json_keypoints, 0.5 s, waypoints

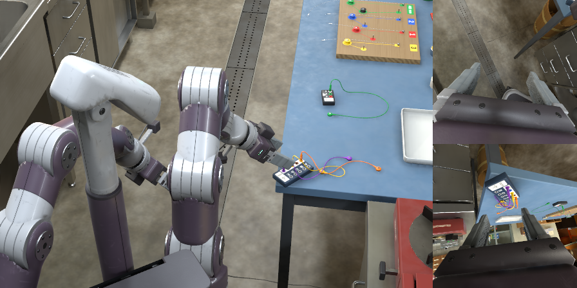R 307 -547 90, -9 -74 -66, 99 -13 2, 64. L 390 -256 66, 17 -50 -85, -95 -33 0, 93. Camera -773 171 1216, 68 -34 -65, -46 -89 -2
{"right": {"points": [317.6, -458.2, 169.5, 265.7, -541.9, 89.1, 348.9, -552.7, 90.6]}, "left": {"points": [369.5, -196.8, 168.0, 336.4, -274.8, 65.8, 443.6, -237.8, 65.8]}}

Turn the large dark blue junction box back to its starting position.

{"right": {"points": [283.1, -452.6, 151.0, 257.8, -551.4, 75.2, 340.5, -537.5, 75.8]}, "left": {"points": [369.9, -196.7, 168.0, 337.2, -274.5, 65.5, 444.3, -237.3, 65.8]}}
